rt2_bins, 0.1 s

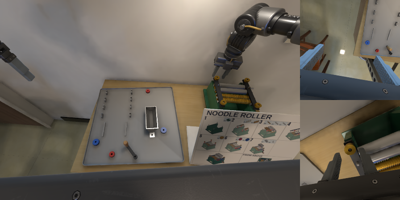R 600 -407 170, 0 0 -100, -35 -94 0, 40. L 421 400 395, 0 0 -100, -17 -98 0, 110. Base. Head -3 56. Camera 122 -4 669, 56 -3 -83, -5 -100 0

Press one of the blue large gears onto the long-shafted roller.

0 120 133 129 128 128 133 153 128 128 128 128 128 128 0 128 128 128 128 128
